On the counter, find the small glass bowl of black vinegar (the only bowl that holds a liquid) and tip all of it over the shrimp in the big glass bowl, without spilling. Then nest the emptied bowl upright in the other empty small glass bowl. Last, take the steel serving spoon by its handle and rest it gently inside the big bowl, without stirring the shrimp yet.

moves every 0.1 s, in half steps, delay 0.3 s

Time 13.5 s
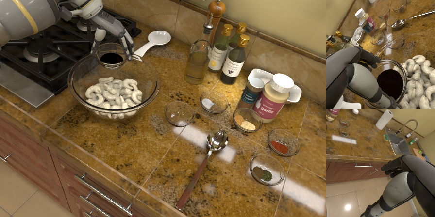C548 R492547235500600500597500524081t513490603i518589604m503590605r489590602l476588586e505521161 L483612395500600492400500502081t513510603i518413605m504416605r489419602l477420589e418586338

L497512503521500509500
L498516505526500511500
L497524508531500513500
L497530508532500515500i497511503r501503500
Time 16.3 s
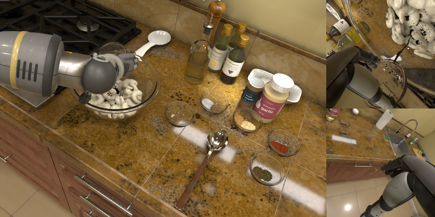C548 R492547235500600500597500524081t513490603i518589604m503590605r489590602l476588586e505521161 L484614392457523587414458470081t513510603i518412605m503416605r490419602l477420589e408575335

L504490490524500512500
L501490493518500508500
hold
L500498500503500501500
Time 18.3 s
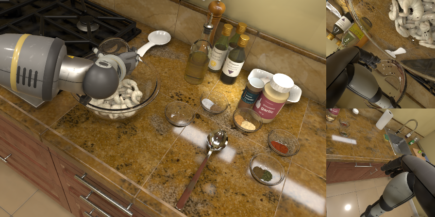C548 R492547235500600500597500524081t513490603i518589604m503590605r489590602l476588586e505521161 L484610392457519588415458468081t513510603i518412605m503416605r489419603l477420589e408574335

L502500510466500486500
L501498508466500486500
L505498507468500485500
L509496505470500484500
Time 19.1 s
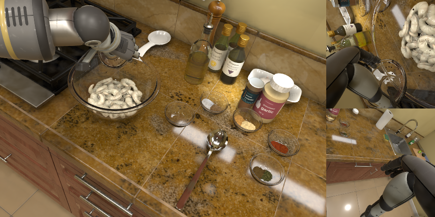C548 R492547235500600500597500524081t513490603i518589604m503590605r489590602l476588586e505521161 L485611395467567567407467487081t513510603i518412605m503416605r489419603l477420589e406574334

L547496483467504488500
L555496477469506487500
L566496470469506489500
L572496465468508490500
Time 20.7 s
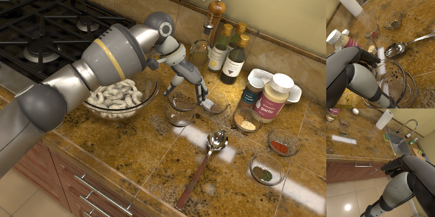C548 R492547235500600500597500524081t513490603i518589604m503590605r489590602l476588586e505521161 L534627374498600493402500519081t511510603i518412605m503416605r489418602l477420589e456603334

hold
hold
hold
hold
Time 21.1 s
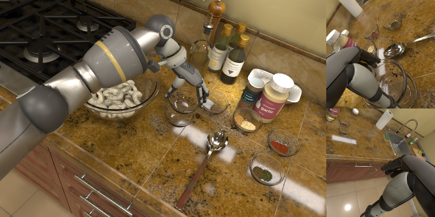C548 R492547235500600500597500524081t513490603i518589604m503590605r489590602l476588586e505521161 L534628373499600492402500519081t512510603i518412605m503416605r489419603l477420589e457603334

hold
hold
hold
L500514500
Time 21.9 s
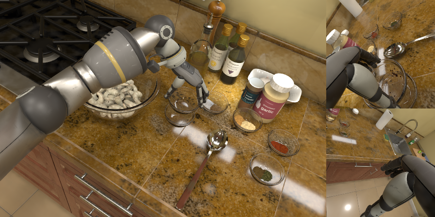C548 R492547235500600500597500524081t513490603i518589604m503590605r489590602l476588586e505521161 L534629373499600493402500519081t512510603i518412605m503416605r489419603l477420589e456604334

L500526500
L500518500
L500514500
L500508500
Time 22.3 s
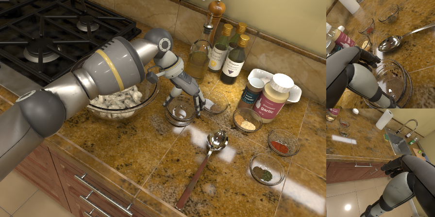C548 R492547235500600500597500524081t513490603i518589604m503590605r489590602l476588586e505521161 L534637374498600493402500519081t512510603i518412605m503416605r489419603l477420589e455607334

hold
hold
L502502499t500476504i499510503m500508500r501503500
L502500499t500489503i499504501m500503500r500501500
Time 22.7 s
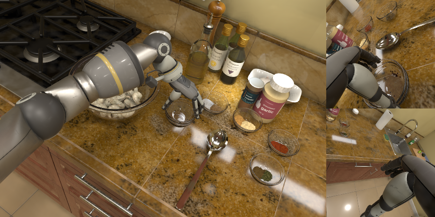C548 R492547235500600500597500524081t513490603i518589604m503590605r489590602l476588586e505521161 L534640374499600493402500519081t512510603i518412605m504416605r489419603l477420589e455608333

L500500500t500501500i500499500m500499500r500499500
Ll500499500
L500498500r500499500
Lt500499500i500499499m500499500r500499500
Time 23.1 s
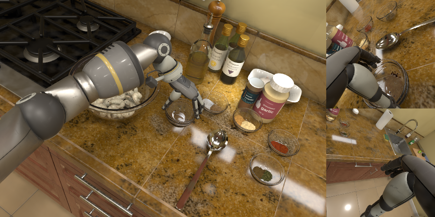C548 R492547235500600500597500524081t513490603i518589604m503590605r489590602l476588586e505521161 L534640374499600493402500519081t513511603i518412605m503416605r489419603l477420589e455608333

L500496500t500501500i500497499m500497500r500497500l500498499
Lt500505497i500493496m500493499r500493500l500495498
L500494500t500508494i500489493m500489495r500486495l500493496
L500490500t498508495i500490494m500489494r500486494l500491495
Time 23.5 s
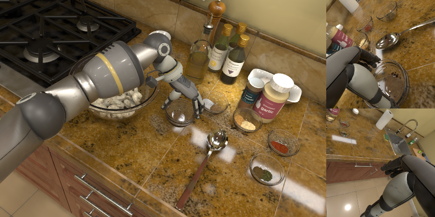C548 R492547235500600500597500524081t513490603i518589604m503590605r489590602l476588586e505521161 L534640374499600492402500519081t513513602i518412605m503414605r489418603l477419589e455608333

L500484500t500504497
L500478500i500497498m500496498r500495497l499491493
L500474500l500494495
L500474500
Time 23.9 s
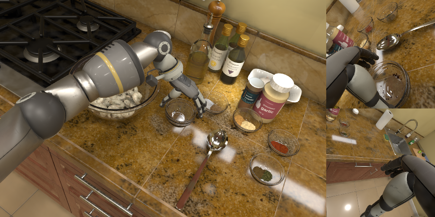C548 R492547235500600500597500524081t513490603i518589604m503590605r489590602l476588586e505521161 L534638374499600493402500519081t512520598i518403600m503404601r489405599l477414587e455607333

L500484500
hold
hold
Ll499497498
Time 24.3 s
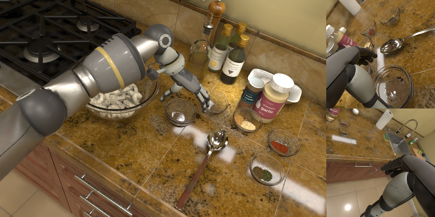C548 R492547235500600500597500524081t513490603i518589604m503590605r489590602l476588586e505521161 L534633374499600493402500519081t513521597i518400598m503400599r489400596l477407582e456605334

hold
Ll499497497
Ll499497498
hold
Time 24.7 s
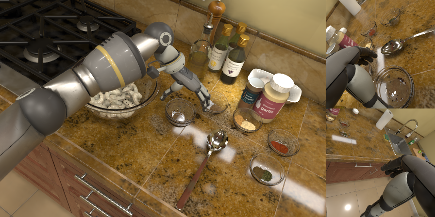C548 R492547235500600500597500524081t513490603i518589604m503590605r489590602l476588586e505521161 L534632374499600493402500519081t513521597i518400598m503400599r489400596l478407582e456605334

hold
hold
hold
L508494484500506500500t500499501i500503501m500502501r500502501l500502502
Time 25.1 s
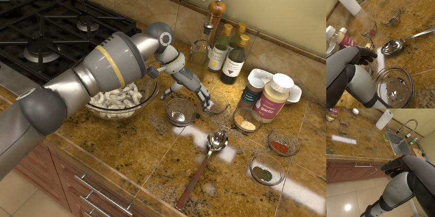C548 R492547235500600500597500524081t513490603i518589604m503590605r489590602l476588586e505521161 L534632374499600493402500519081t513521597i518400598m503400599r489400596l476404579e456605334

L519490464502512499500t500495503i500506504m500506504r500505503l500505504
L533492443504518498500t500492505i500509506m500509505r500509505l500508506
L543500426506526498500t500490506i500510506m500511505r500511505l500509506
L548506413506530498500t500492504i500512504m500511503r500511503l500509506
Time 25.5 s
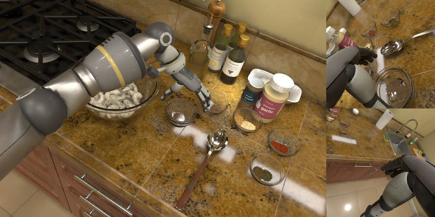C548 R492547235500600500597500524081t513490603i518589604m503590605r489590602l476588586e505521161 L535632372498600493402500521081t513521597i518401598m503401600r489400596l476403579e456605334

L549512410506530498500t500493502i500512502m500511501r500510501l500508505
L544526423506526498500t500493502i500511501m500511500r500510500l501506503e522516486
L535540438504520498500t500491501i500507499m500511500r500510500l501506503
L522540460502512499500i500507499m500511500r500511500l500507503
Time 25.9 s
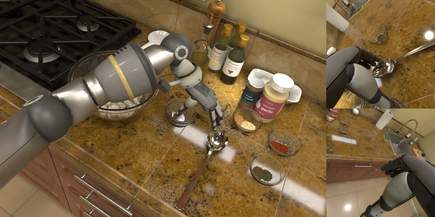C548 R492547235500600500597500524081t513490603i518589604m503590605r489590602l476588586e505521161 L544632357499600497408500538081t512511603i518412605m503412605r489412602l476413586e460608332

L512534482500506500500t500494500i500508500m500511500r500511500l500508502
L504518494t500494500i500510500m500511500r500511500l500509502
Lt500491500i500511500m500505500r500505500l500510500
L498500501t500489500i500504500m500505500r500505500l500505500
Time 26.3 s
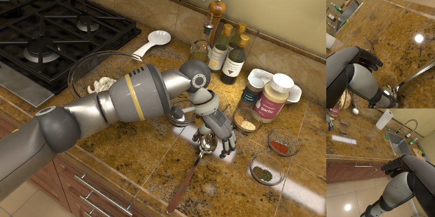C548 R492547235500600500597500524081t513490603i518589604m503590605r489590602l476588586e505521161 L551639343500600500415500552064t513502605i518425605m503426605r489425602l477421590e464612329

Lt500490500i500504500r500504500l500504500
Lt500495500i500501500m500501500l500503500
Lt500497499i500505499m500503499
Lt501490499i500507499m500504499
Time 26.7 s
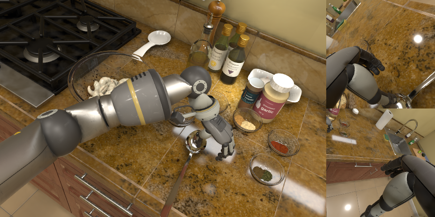C548 R492547235500600500597500524081t513490603i518589604m503590605r489590602l476588586e505521161 L552641342500600500415500553044t512493605i518436605m503435605r489434602l477433592e464613328

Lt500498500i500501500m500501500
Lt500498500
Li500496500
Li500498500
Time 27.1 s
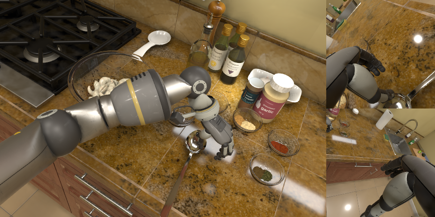C548 R492547235500600500597500524081t513490603i518589604m503590605r489590602l476588586e505521161 L552641342500600500415500553033t513486604i518440605m503439605r489438602l477435592e464613328

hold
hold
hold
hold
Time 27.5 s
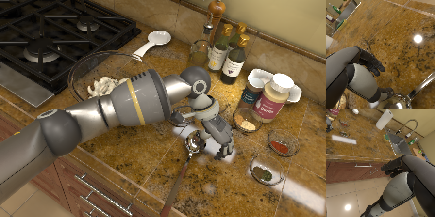C548 R492547235500600500597500524081t513490603i518589604m503590605r489590602l476588586e505521161 L552641343500600500415500553032t513483604i518438605m503438605r489438602l477436592e464613328

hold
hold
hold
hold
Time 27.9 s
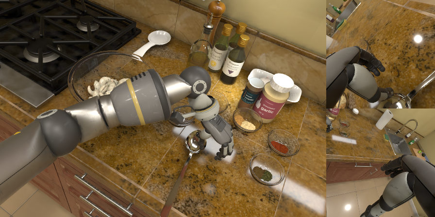C548 R492547235500600500597500524081t513490603i518589604m503590605r489590602l476588586e505521161 L552641343500600500415500553033t513483604i518438605m503438605r489438602l477436592e464613328

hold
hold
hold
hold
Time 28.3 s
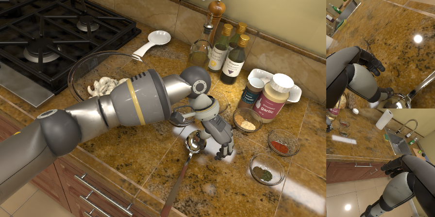C548 R492547235500600500597500524081t513490603i518589604m503590605r489590602l476588586e505521161 L552641343500600500415500553033t513483604i518438605m503438605r489438602l477436592e464613328

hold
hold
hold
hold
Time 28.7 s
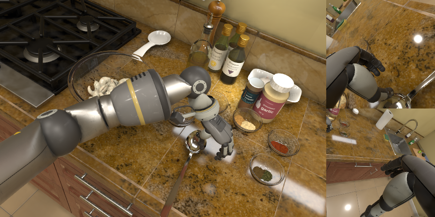C548 R492547235500600500597500524081t513490603i518589604m503590605r489590602l476588586e505521161 L552641343500600500415500553033t513483604i518438605m503438605r489438602l477436592e464613328

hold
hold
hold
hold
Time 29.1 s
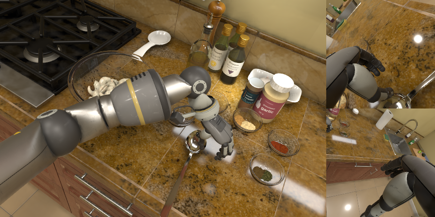C548 R492547235500600500597500524081t513490603i518589604m503590605r489590602l476588586e505521161 L552641343500600500415500553033t513483604i518438605m503438605r489438602l477436592e464613328

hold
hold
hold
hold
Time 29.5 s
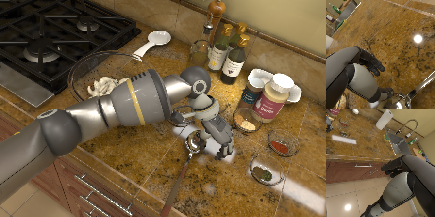C548 R492547235500600500597500524081t513490603i518589604m503590605r489590602l476588586e505521161 L552641343500600500415500553033t513483604i518438605m503438605r489438602l477436592e464613328

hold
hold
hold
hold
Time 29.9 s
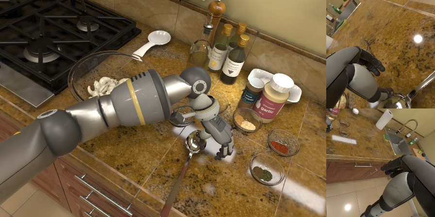C548 R492547235500600500597500524081t513490603i518589604m503590605r489590602l476588586e505521161 L552641343500600500415500553033t513483604i518438605m503438605r489438602l477436592e464613328

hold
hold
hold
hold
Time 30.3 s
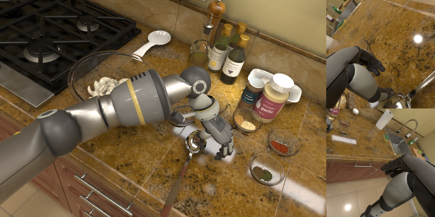C548 R492547235500600500597500524081t513490603i518589604m503590605r489590602l476588586e505521161 L552641343500600500415500553033t513483604i518438605m503438605r489438602l477436592e464613328

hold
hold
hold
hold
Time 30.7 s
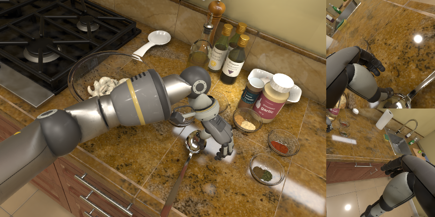C548 R492547235500600500597500524081t513490603i518589604m503590605r489590602l476588586e505521161 L552641343500600500415500553033t513483604i518438605m503438605r489438602l477436592e464613328

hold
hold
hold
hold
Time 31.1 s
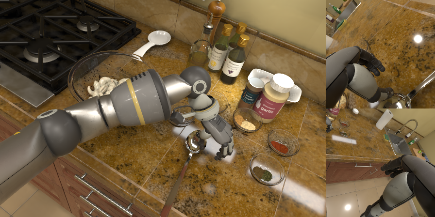C548 R492547235500600500597500524081t513490603i518589604m503590605r489590602l476588586e505521161 L552641343500600500415500553033t513483604i518438605m503438605r489438602l477436592e464613328

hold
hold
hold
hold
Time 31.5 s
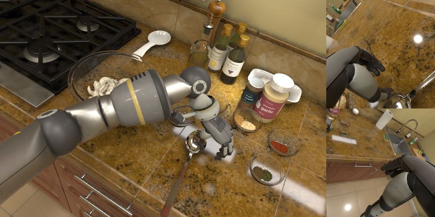C548 R492547235500600500597500524081t513490603i518589604m503590605r489590602l476588586e505521161 L552641343500600500415500553033t513483604i518438605m503438605r489438602l477436592e464613328

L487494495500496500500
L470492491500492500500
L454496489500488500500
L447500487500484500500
